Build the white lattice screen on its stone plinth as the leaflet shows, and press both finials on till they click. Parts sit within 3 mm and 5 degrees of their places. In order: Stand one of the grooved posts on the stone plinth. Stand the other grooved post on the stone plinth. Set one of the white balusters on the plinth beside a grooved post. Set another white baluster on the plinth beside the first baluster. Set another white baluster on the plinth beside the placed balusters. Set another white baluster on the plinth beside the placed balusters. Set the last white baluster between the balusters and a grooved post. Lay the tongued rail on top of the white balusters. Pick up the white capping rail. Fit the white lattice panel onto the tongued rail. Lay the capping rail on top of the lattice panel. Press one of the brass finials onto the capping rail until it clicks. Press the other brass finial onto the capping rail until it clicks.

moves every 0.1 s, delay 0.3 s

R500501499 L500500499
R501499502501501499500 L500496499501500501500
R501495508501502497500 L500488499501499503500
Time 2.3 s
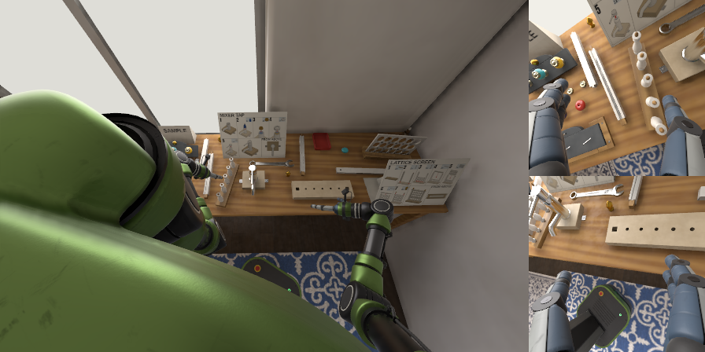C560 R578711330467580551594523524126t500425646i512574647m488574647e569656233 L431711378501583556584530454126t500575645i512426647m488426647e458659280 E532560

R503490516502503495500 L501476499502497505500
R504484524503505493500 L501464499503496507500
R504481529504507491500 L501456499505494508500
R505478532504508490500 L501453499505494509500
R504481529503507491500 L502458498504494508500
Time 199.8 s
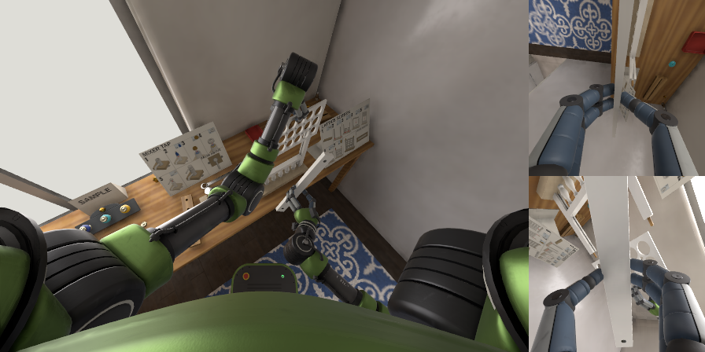C560 R538667328487519597410457496031t500475645i512524646m488524646e589649212 L535626384535593512448508585002t500511644i512492646m488492646e487626304 E500560

R531471542474499506500
R536468544476490507500 L498501499
R539467541480482506500
R539469535486475504500
R538471529491471501500
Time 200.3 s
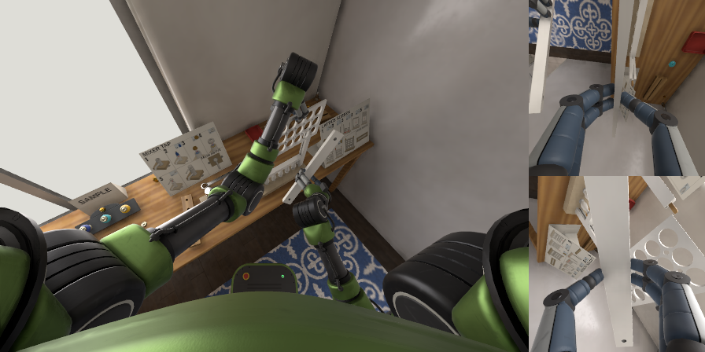C560 R547659342490546588413453514031t500475645i512524646m488524646e571655217 L535625384535593512448508585002t500511644i512492646m488492646e487626304 E500560

R536474523496469498500
R533476519500469497500 Lt500485494i500516492m500515493
R530478515502469495500
R527480513504470495500
R524481511505472494500
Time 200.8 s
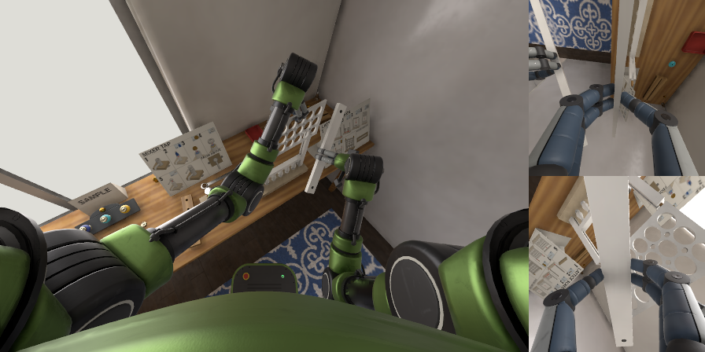C560 R563647355457559568414450489031t500475645i512524646m488524646e558660244 L535626384535593512448508585002t500511644i512492646m488492646e487626303 E500560

R521484510506474495500
R516487507506479495500
R512490505505484497500
R506494502503491498500
R502497500
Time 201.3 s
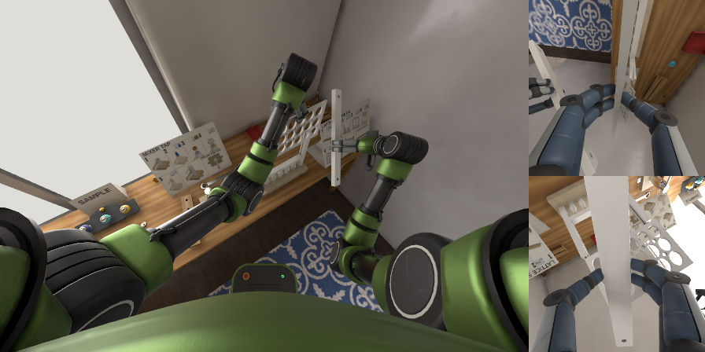C560 R573639360436560549424458451031t500475645i512524646m488524646e567657263 L535626384535593512448508585002t500511645i512492646m488492646e487626303 E500560

hold
hold
hold
hold
L496501505500500501500
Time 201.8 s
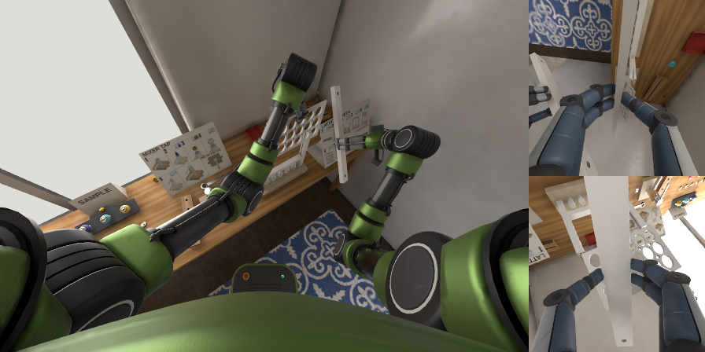C560 R576637361432560543429462442031t500475645i512524646m488524646e571655268 L535626384535593512448508585002t500511645i512492646m488492646e487626304 E500560

L493502511501500502500
L489504520501500503500
L487506524501499504500
L487509523
L489511519501499503500
L492513511
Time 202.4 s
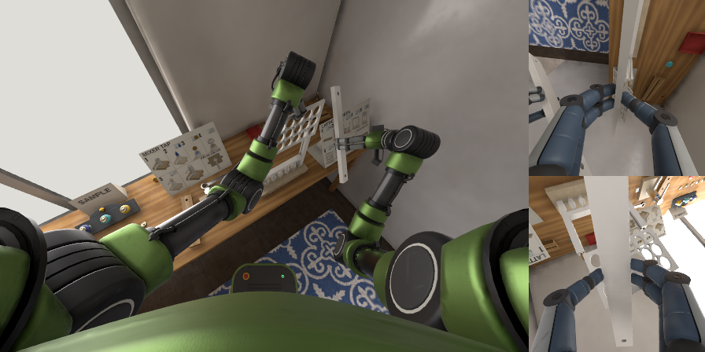C560 R576637361432560544428461442031t500475645i512524646m488524646e571655268 L534626387533594513448507585002t500511645i512492646m488492646e487625305 E500560

L495514504
L497511500
hold
hold
hold
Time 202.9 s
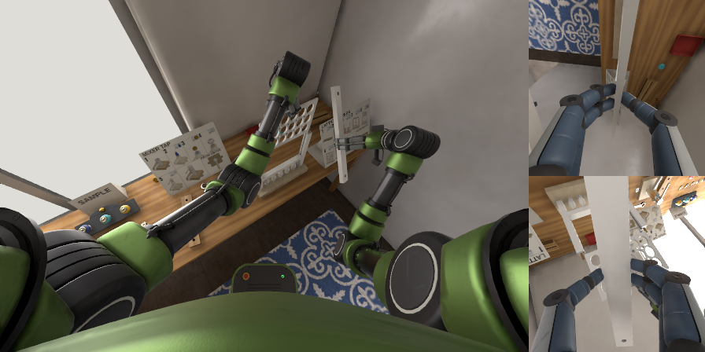C560 R576637361432560544428461442031t500475645i512524646m488524646e571655268 L530631395529595513447504585002t500511645i512492646m488492646e485623307 E500560

R499500499500499500500
hold
hold
hold
L499500498
